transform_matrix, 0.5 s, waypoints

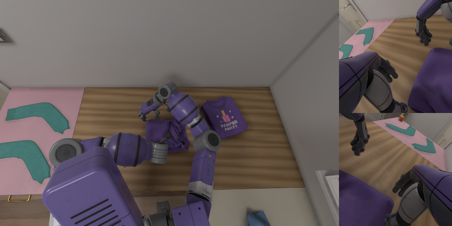R 585 -128 80, -10 -4 -99, 7 100 -4, 48, tips 15 15 124, 21 79 125, 4 78 125, -12 79 121. L 428 -79 93, 4 -9 -100, -67 -74 4, 55, tips 15 -12 124, 21 -82 125, 4 -82 126, -13 -83 122. Base. Camera 186 -121 903, 44 -12 -89, -22 -98 3
right matrix: -0.992 0.071 -0.101 0.585 0.075 0.997 -0.036 -0.128 0.098 -0.044 -0.994 0.080; gripper: 0.048; thumb: 0.015 0.015 0.124; index: 0.021 0.079 0.125; middle: 0.004 0.078 0.125; ring: -0.012 0.079 0.121
left matrix: 0.742 -0.669 0.043 0.428 -0.664 -0.742 -0.088 -0.079 0.091 0.037 -0.995 0.093; gripper: 0.055; thumb: 0.015 -0.012 0.124; index: 0.021 -0.082 0.125; middle: 0.004 -0.082 0.126; ring: -0.013 -0.083 0.122
base: 0.000 0.000 0.000

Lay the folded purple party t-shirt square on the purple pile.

right matrix: -0.989 0.104 -0.107 0.578 0.109 0.993 -0.038 -0.120 0.103 -0.049 -0.993 0.057; index: 0.021 0.078 0.125; middle: 0.004 0.079 0.125
left matrix: 0.856 -0.512 0.065 0.438 -0.505 -0.857 -0.097 -0.100 0.106 0.050 -0.993 0.057; gripper: 0.056; ring: -0.013 -0.082 0.122
